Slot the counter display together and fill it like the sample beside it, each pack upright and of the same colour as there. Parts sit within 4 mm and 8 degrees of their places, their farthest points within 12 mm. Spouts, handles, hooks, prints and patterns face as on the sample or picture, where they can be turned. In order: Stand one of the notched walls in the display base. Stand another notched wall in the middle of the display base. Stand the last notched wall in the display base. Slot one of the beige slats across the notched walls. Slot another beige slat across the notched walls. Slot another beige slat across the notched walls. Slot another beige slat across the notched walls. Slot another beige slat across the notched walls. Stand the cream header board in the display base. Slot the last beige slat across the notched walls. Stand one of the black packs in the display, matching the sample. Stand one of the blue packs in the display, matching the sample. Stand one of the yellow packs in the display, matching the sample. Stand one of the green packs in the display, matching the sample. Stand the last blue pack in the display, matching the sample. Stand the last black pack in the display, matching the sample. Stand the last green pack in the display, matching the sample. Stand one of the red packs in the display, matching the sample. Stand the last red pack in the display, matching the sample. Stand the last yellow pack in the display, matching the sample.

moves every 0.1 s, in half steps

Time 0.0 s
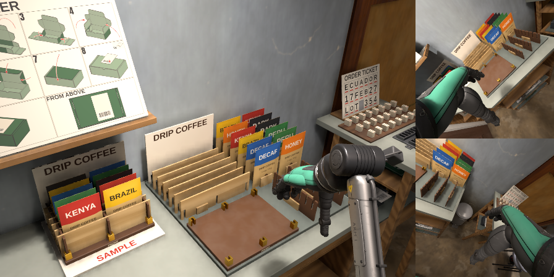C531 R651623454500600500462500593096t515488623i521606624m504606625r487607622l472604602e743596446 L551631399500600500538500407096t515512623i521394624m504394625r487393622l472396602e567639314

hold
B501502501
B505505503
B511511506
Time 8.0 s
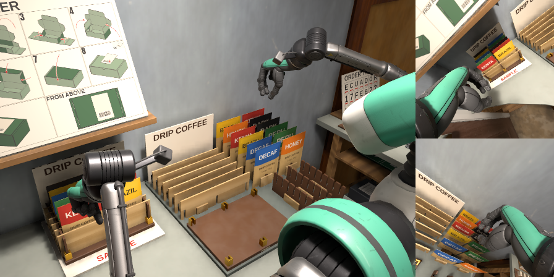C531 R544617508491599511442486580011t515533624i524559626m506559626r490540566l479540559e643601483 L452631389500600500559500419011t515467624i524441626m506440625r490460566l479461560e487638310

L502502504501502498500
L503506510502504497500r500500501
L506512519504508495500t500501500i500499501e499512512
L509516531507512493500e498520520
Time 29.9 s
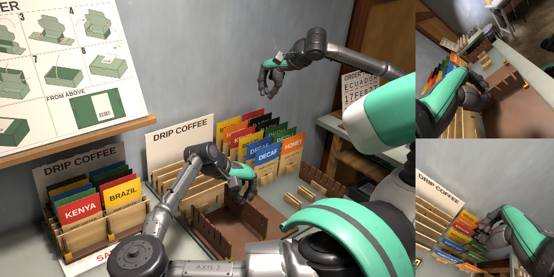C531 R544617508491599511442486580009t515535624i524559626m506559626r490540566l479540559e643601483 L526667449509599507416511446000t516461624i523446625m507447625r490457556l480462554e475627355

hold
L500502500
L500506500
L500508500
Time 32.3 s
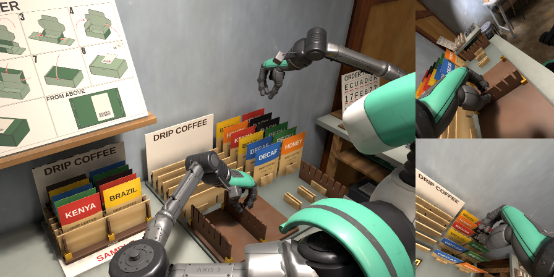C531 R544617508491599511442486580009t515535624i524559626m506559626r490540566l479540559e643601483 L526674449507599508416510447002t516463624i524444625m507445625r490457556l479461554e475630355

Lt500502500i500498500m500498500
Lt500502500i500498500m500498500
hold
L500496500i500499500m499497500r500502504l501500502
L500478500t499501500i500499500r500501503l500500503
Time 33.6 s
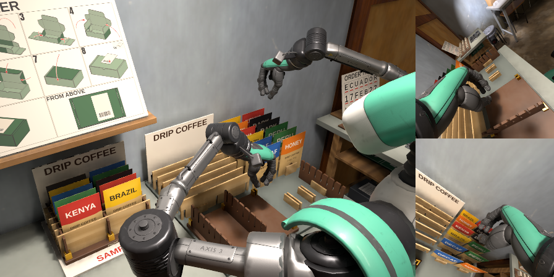C531 R544617508491599511442486580009t515535624i524559626m506559626r490540566l479540559e643601483 L540659458508599507416511446009t515465624i523441625m507441625r490459565l479461559e477624370

L587516558501498498500r500501501e534502579
L587518558501496498500
L587520558501496498500
L588516559
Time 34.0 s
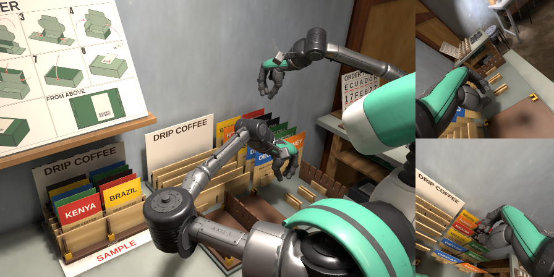C531 R544617508491599511442486580009t515535624i524559626m506559626r490540566l479540559e643601483 L555662469508599507417511445009t515465624i523441625m507441625r490460566l479461559e486625386

L587518558501498498500
L587518558502496497500e561502566
L587520558e566500563
L582518557501498498500e571502559
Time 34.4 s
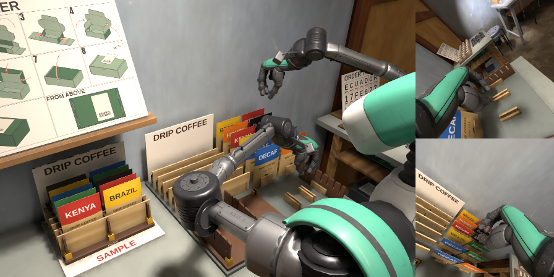C531 R544617508491599511442486580009t515535624i524559626m506559626r490540566l479540559e643601483 L575666482510599508418512444009t515465624i523441625m507441625r490460566l479461559e498626400

L577518554501498498500e571506552
L563514543e558504539
L545510530501498498500
L523504516
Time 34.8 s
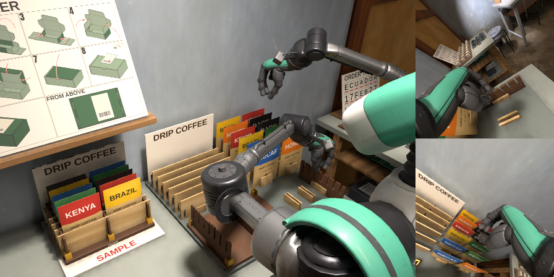C531 R544617508491599511442486580009t515535624i524559626m506559626r490540566l479540559e643601483 L589669491510599507419513443009t515465624i523441625m507441625r490460566l479461559e511626409

hold
hold
hold
L500516500
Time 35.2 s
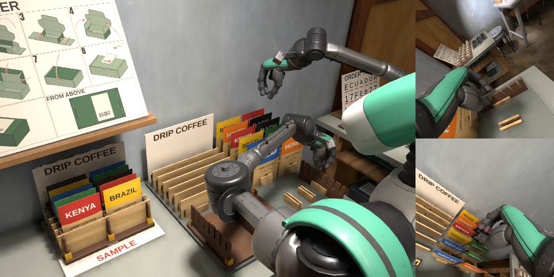C531 R544617508491599511442486580009t515535624i524559626m506559626r490540566l479540559e643601483 L590669492511599508419513443009t515465624i523441625m507441625r490460566l479461559e512626410

L500532500502498501500
L498540499
L498532499
L500520500
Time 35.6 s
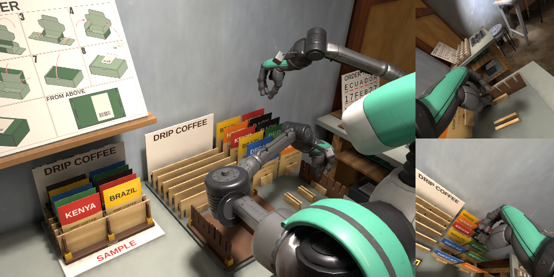C531 R544617508491599511442486580009t515535624i524559626m506559626r490540566l479540559e643601483 L589675492510599508419513442009t515465624i523441625m507441625r490460566l479461559e512630409

hold
hold
hold
Lt500496500i500504500m500505500
hold
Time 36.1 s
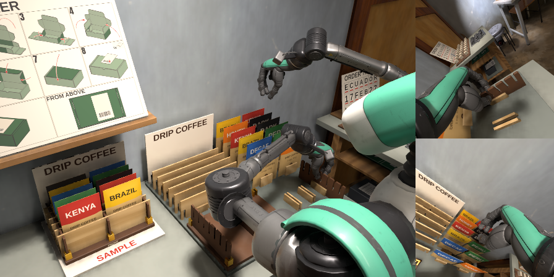C531 R544617508491599511442486580009t515535624i524559626m506559626r490540566l479540559e643601483 L590676492510599508419513442008t515465624i523442625m507441625r490460566l479461559e512630409

Lt500496500i500504500m500505500
Lt500496500i500505500m500505500
Lt500501500i500505500m499500500
Lt500496498i500502499m499503498
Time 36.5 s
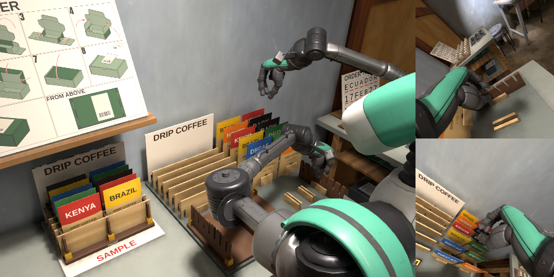C531 R544617508491599511442486580009t515535624i524559626m506559626r490540566l479540559e643601483 L590676492510599509419513442002t515463625i524446626m507445626r490460566l479461559e512630409

Lt501486495i499505497m499507496r500500498l500499498
Lt503476490i498509495m499511494r500500497l501500497
Lt503475489i497511495m499511494l501499497
Lr500500497l501499497
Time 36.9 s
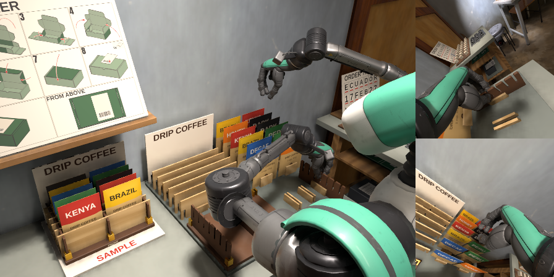C531 R544617508491599511442486580009t515535624i524559626m506559626r490540566l479540559e643601483 L590676492510599508419513442000t515461624i524446625m505446625r490460563l479461557e512630409

Lt503477490m500512494r500500497
Ll500500498
L500488500r500500497l500500498
L501468498
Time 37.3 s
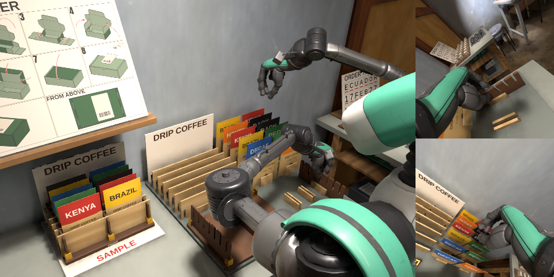C531 R544617508491599511442486580009t515535624i524559626m506559626r490540566l479540559e643601483 L590676492510599508419513442000t515461624i523446625m505446625r490460560l479460554e512630409

L500450497r500499497l500499498
L497440498
L481446486e477472491
L454458469m500511494r500499498l500499499e451478472
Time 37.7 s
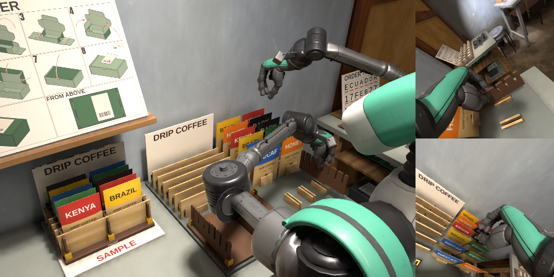C531 R544617508491599511442486580009t515535624i524559626m506559626r490540566l479540559e643601483 L588665491510599509419513442000t515461624i523446625m505446625r490459558l479459552e510625409

L428478453e430492454
L413496442e422506441
L407508437498502499500t502477490r499499499e423512429
L405510436e428512423
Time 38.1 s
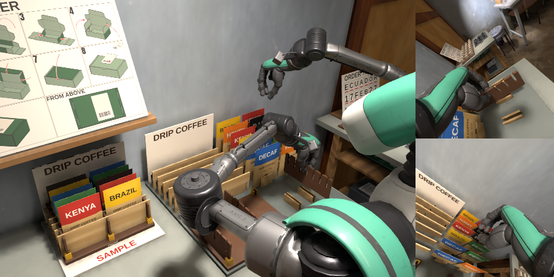C531 R544617508491599511442486580009t515535624i524559626m506559626r490540566l479540559e643601483 L574663482510599509420513442000t515461624i523446625m505446625r490458556l478459551e495625397

L407510437e436508421
L410512437
L420510444
L437510457
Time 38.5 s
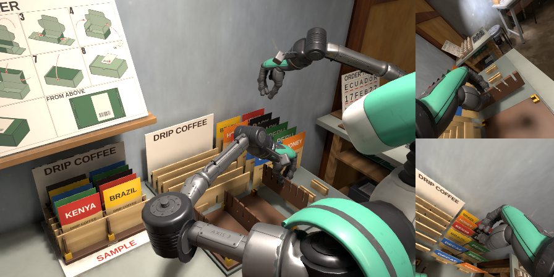C531 R544617508491599511442486580009t515535624i524559626m506559626r490540566l479540559e643601483 L554665468511599509419514442000t515461624i523446625m505446625r490458556l478458551e483627381

L460506473
hold
hold
hold
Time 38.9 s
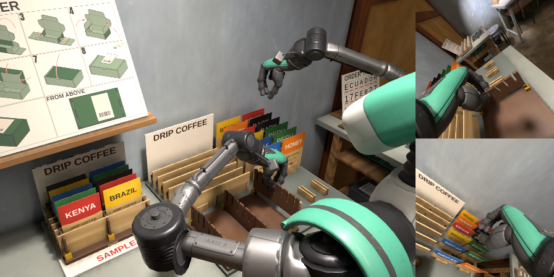C531 R544617508491599511442486580009t515535624i524559626m506559626r490540566l479540559e643601483 L549666465511599508419514443000t515461624i523446625m505446625r490458556l478458551e481628376

L500500500499500502500
Li498512495r500499500l501502502
hold
hold
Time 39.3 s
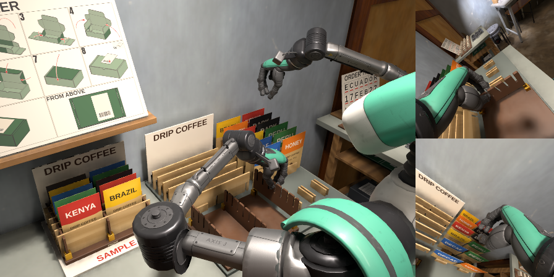C531 R544617508491599511442486580009t515535624i524559626m506559626r490540566l479540559e643601483 L549666465510599508419513443000t515461624i524446625m505446625r490457556l478459552e481628377

Ll502502502
hold
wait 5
L502506501499500502500
L502512501498502503500
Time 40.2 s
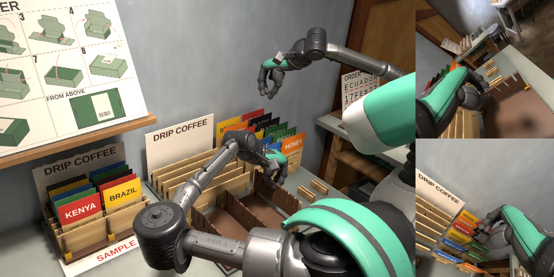C531 R544617508491599511442486580009t515535624i524559626m506559626r490540566l479540559e643601483 L549667465509599507419512443000t515461624i524446625m505446625r490457556l480462554e481628377

L502512501498502503500
hold
L500504500
L501506498
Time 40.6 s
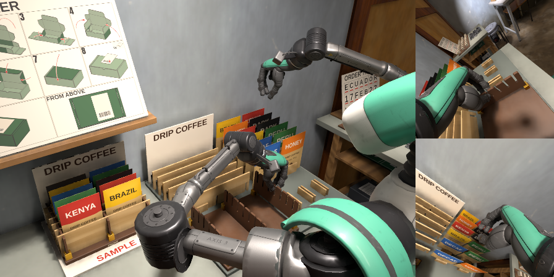C531 R544617508491599511442486580009t515535624i524559626m506559626r490540566l479540559e643601483 L549668465508599506418510443000t515461624i524446625m505446625r490457556l480462554e481628378

L501508498
L500506500
L500506500
hold
